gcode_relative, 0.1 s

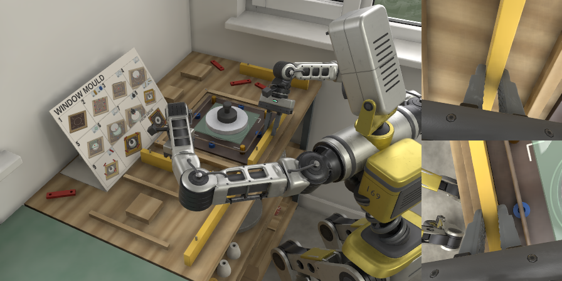R 370 80 833, -26 43 -86, 86 51 -1, 17. L 403 410 816, 0 0 -100, 50 -86 0, 17. Base. Camera -515 863 1773, 65 -40 -64, -54 -84 -2

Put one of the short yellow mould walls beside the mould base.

T1 G91 G1 X0.0 Y0.0 Z0.0 A0.0 B0.0 C0.0 S32.4
T2 G91 G1 X0.0 Y0.0 Z0.0 A0.0 B0.0 C0.0 S0.2
